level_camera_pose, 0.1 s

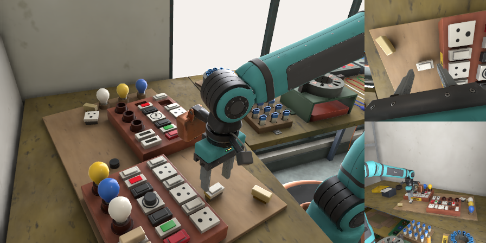R 93 496 494, 0 100 0, -79 0 -62, 58. Base. Camera 568, 2 56 83, 100 -3 0
R523624373500600500421500438058 B500500500

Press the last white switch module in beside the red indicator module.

R523625373500600500421500438058
